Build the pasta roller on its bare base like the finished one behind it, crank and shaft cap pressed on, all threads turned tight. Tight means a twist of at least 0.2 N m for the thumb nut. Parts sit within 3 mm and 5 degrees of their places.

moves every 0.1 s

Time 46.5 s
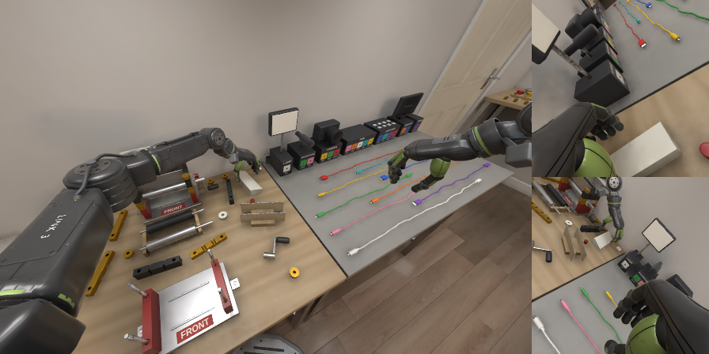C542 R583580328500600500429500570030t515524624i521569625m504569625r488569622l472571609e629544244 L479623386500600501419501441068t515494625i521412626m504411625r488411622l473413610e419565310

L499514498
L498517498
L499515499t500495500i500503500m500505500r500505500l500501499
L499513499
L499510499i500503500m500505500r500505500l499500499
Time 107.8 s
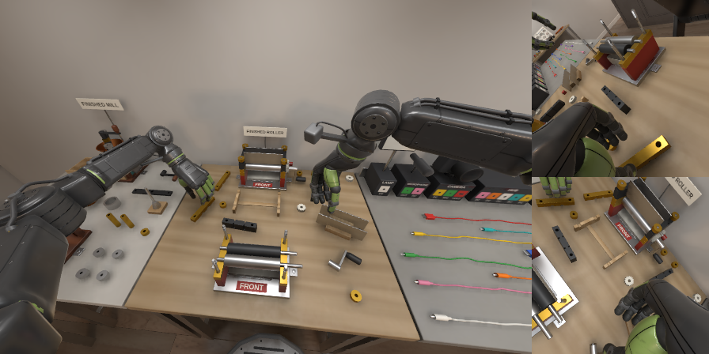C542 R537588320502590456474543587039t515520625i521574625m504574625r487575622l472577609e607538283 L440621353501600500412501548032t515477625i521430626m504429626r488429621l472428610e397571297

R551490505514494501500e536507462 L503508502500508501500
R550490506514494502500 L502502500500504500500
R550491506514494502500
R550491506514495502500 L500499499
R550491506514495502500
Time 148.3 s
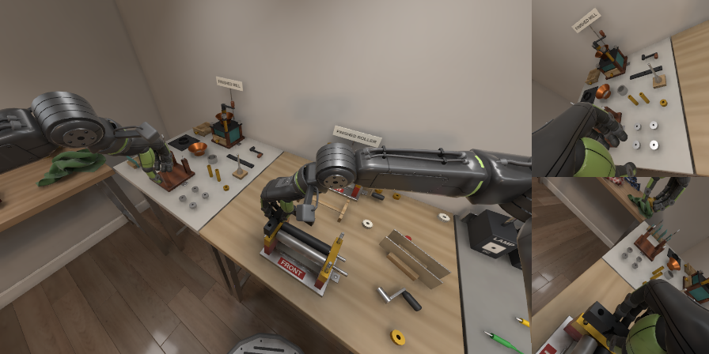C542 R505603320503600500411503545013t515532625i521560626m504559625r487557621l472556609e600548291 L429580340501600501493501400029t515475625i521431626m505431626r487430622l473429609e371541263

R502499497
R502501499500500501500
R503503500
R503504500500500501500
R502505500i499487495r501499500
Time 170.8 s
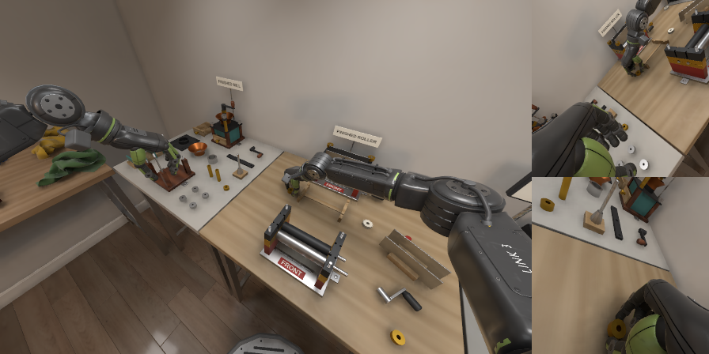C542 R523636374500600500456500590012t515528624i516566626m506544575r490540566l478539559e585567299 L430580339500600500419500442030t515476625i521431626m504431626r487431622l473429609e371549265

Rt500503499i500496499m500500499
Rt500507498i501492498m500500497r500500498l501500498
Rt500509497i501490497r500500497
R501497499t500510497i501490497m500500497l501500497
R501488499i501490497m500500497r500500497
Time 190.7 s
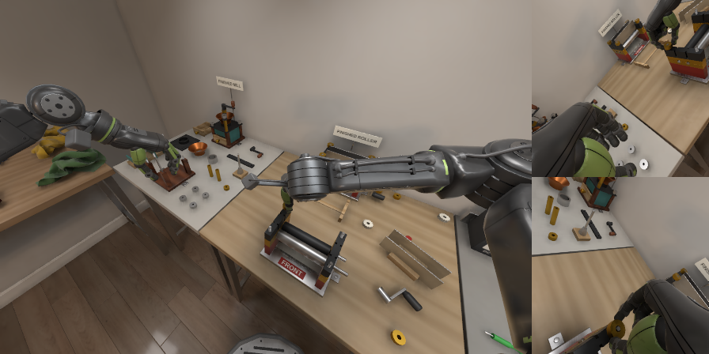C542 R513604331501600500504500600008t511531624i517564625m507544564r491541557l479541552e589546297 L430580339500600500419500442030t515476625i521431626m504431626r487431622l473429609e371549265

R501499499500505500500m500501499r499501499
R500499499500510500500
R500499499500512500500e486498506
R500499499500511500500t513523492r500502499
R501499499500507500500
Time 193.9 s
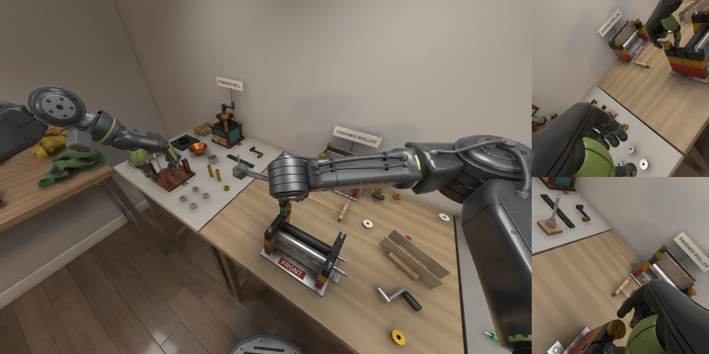C542 R513604331501600499534501594022t515521624i515573625m506544574r490540566l478540559e581547301 L430580340500600500419500442030t515476625i521431626m504431626r487431622l473429609e371549265

R503479503501501501500
R519484507502506501500t501507499i501493499m500500499r500500499l500500499
R536492511502512501500t500502500i500498500m500500499r499500500l500499500
R546499513503515502500t501510498i501490498m500500498r500500498l500500499e528501487
R550504513503516502500t500497501i499503501m500500501r500500501l500500501e529502485
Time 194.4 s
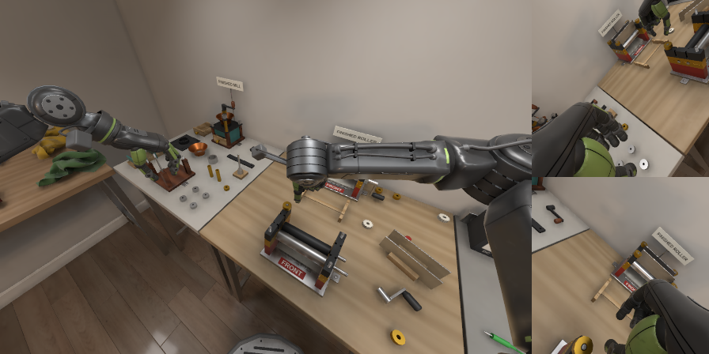C542 R526598336499600502547499588015t515526624i516568625m506544573r490540565l479539559e590545297 L430580340500600500419501442030t515476625i521431626m504431626r487431622l473429609e371549265

R550505513503516502500m500500501
R549505514503516502500r500500501
R549505514503516501500
R550505514503516501500
R550505513503516502500e521504483
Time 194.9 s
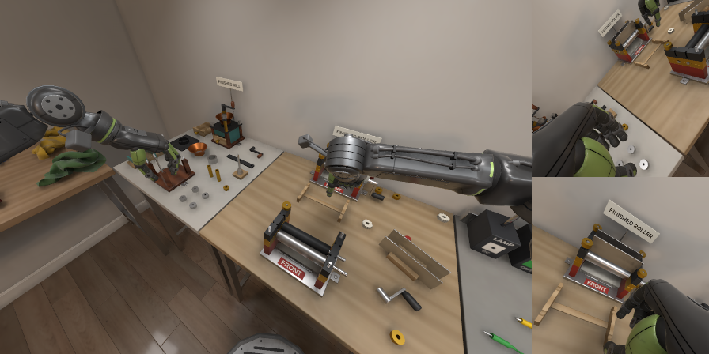C542 R552601344497600508572496569020t515522625i515572626m506544574r490540566l479539560e604548288 L430580340500600500419500442030t515476625i521431626m504431626r487431622l473429609e371549265

R550505513503516502500e517504485
R549504514503516501500e514504487
R549505514503516501500e512504488
R549505513504516502500e511506489
R549504513504516502500e508505492
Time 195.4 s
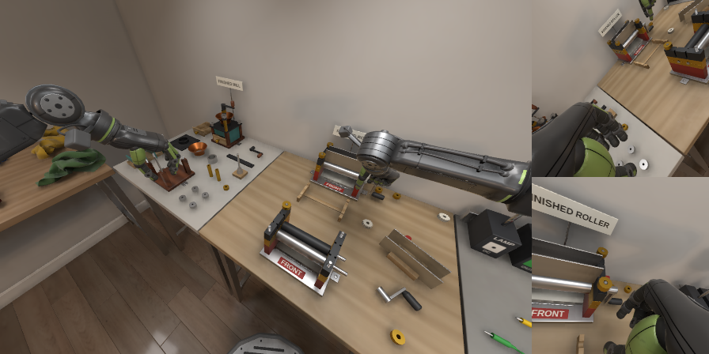C542 R580604353497599515590496544020t515522625i515572626m506544574r490540566l479539560e612551280 L430580340500600500419500442030t515476625i521431626m504431626r487431622l473429609e371549265

R548505514503515501500
R549508514503515501500
R548510513503516502500
R546514512503516502500
R544519512503514501500e497509504
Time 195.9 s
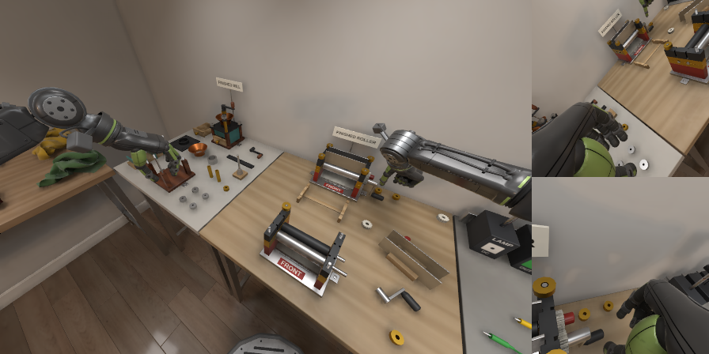C542 R606611361499598520599498515020t515522625i515572626m506544574r490540566l479539560e614556278 L430581340500600500419500442030t515476625i521431626m504431626r487431622l473429609e371549265

R541524512503513501500e494509507
R537527510503512501500
R530526508503511501500
R522520506502508500500
R513514503501504500500
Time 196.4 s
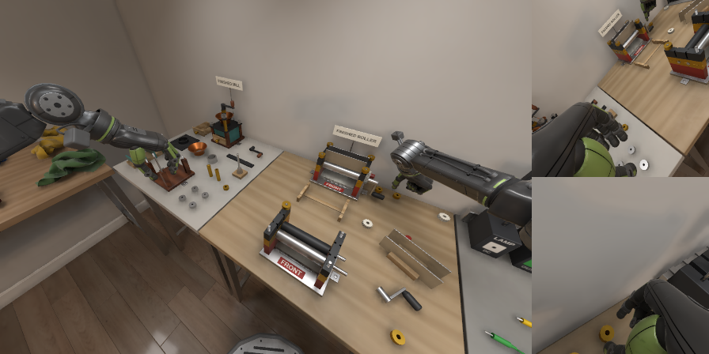C542 R625623367502597525600499494020t515522625i515572626m506544574r490540566l479539560e610561282 L430580340500600500419500442030t515476625i521431626m504431626r487431622l473429609e371549265

R506506501501502500500
hold
hold
hold
hold
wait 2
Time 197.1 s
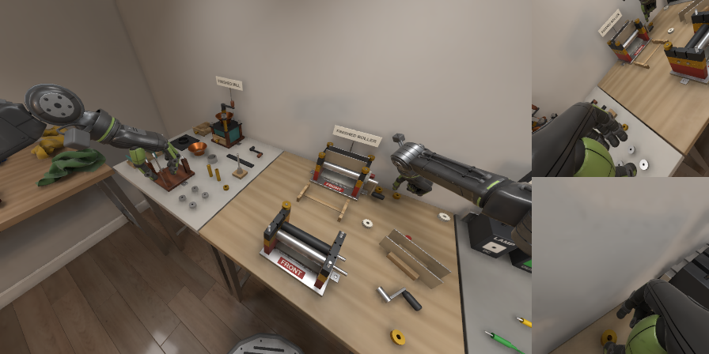C542 R626625367502597525600499492020t515522625i515572626m506544574r490540566l479539560e610562282 L430580339500600500419500442030t515476625i521431626m504431626r487431622l473429609e371549265

R499499499
hold
hold
R500507498
R500515498
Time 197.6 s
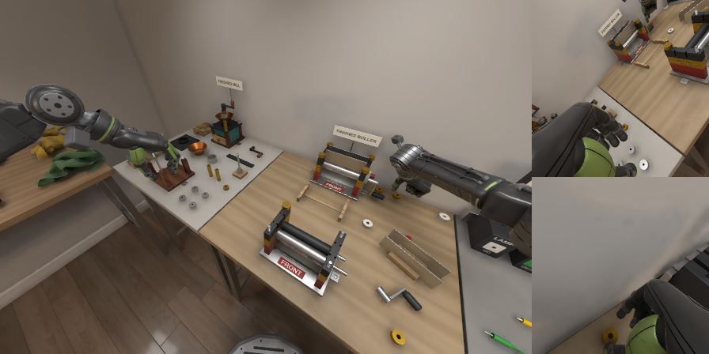C542 R626627367502597525600500492020t515522625i515572626m506544574r490540566l479539560e610562282 L430580340500600500419500442030t515476625i521431626m504431626r487431622l473429609e371549265

R500518498
R500515499
R500513498
R500510498
R500506499
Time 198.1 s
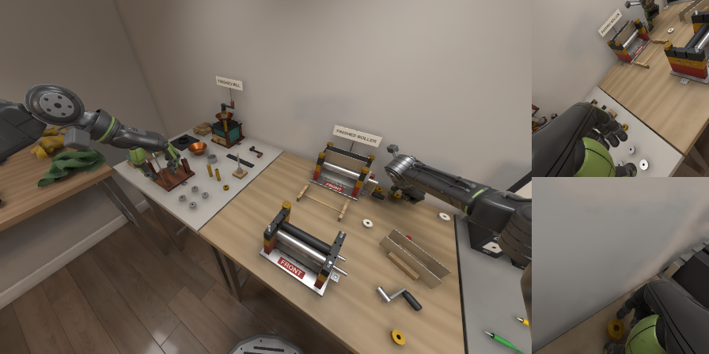C542 R626635367502597525600499492020t515522625i515572626m506544574r490540566l479539560e608567283 L430580339500600500419500442030t515476625i521431626m504431626r487431622l473429609e371549265

R500501499500500501500
hold
R500499499t500506500i500493500
hold
Rt500506500i500493500
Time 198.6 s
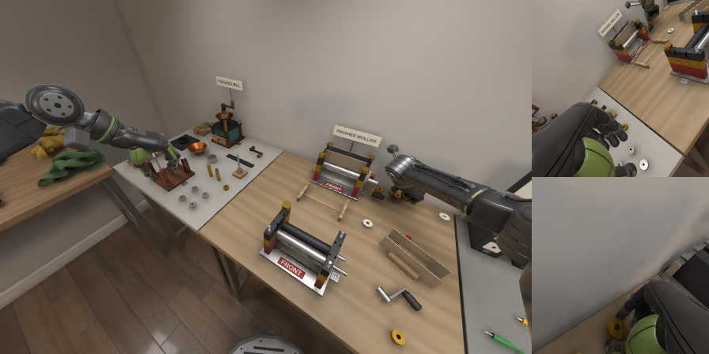C542 R626635367502597525600500492013t515527625i515566626m506544574r490540566l479539560e608567283 L430580340500600500419500442030t515476625i521431626m504431626r487431622l473429609e371549265

Rt500505500i501493500
Rt500505500i501493500
Rt500502499i500496499
R500499499t500506498i500492497m500500499r500500499l500500499
Rt500511497i501489496m500500497r500500497l501500497
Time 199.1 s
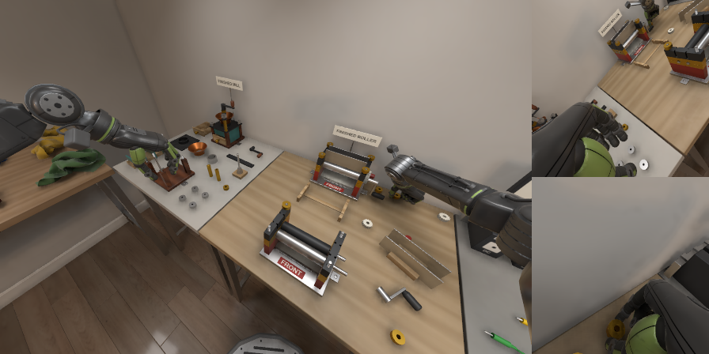C542 R626635367502597525600500492010t515528625i515563626m506544574r490540566l478539559e608567283 L430580340500600500419500442030t515476625i521431626m504431626r487431622l473429609e371549265

Rt500510497i501492497
Rt501507499i501496499m500500497r500500497
Rm500500497r500500497l500500498
Rt501506499i501495499m500500497l500500498
Rm500500497r500501498l500501498
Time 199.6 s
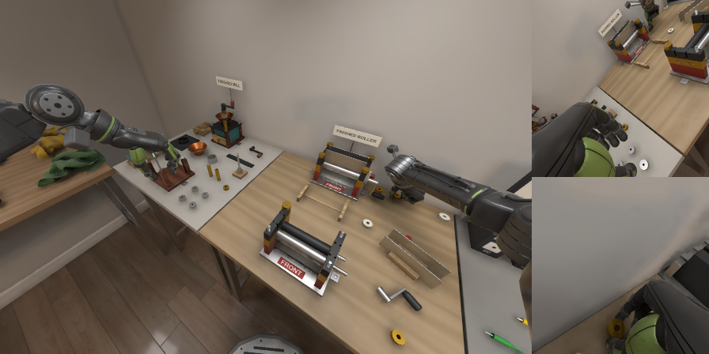C542 R626635367502597525600500492010t515529625i516564626m506544568r490540561l479539555e608567283 L430580339500600500419500442030t515476625i521431626m504431626r487431622l473429609e371549265

hold
hold
Rt500505498i500494498m500500499r500501499l500500499
hold
hold
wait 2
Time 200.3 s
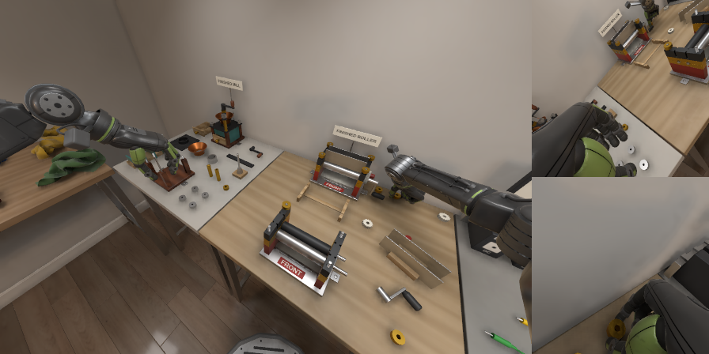C542 R626635367502597525600500492010t515528624i515563625m506544567r490541560l478540554e608567283 L430580339500600500419500442030t515476625i521431626m504431626r487431622l473429609e371549265

R500490499500499500500
R500482499500497500500e504489497
R498479498500492500500
R497480496500487500500
R491485492500483500500
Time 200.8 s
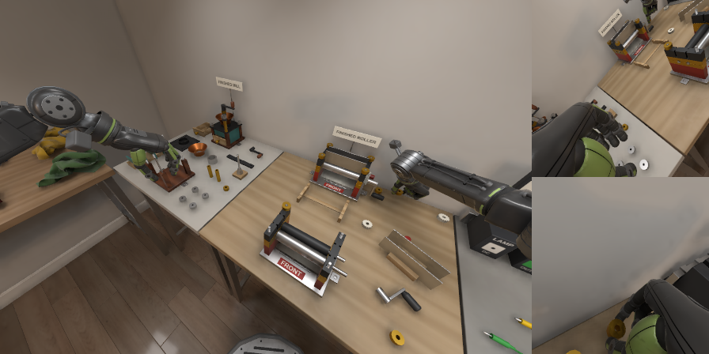C542 R625629366499597525600500504010t515528624i515563625m506544567r490541560l478540554e613563279 L430581339500600500419500442030t515476625i521431626m504431626r487431622l473429609e371549265

R485489488500482500500
R481491487500481500500
R481492486500481500500
R481493486500482501500
R481493486500482501500
